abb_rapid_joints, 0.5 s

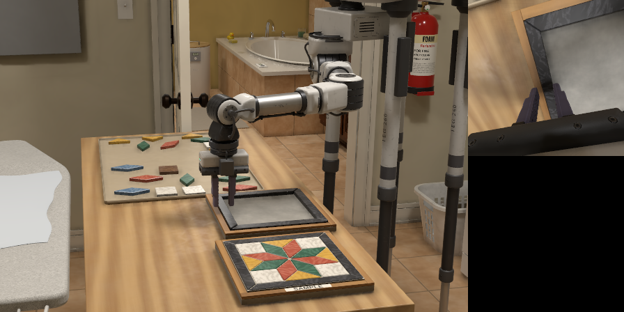R joints -69 91 90 68 89 89 104, 764 363 47, 1 0 -100, -97 24 -1, 26. Torso joints 645. Base. Camera 1436 1832 655, -41 -86 -29, -90 43 0
MoveAbsJ [-69.1,90.6,90.1,68.4,89.4,89.4,104.4], vmax, fine, tool0;
g_MoveTo 26.4;
Set_torso [644.7];
Set_base [0.0,0.0,0.0];

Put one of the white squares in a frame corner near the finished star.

MoveAbsJ [-63.6,93.9,88.2,74.5,86.9,92.1,92.7], vmax, fine, tool0;
g_MoveTo 62.4;
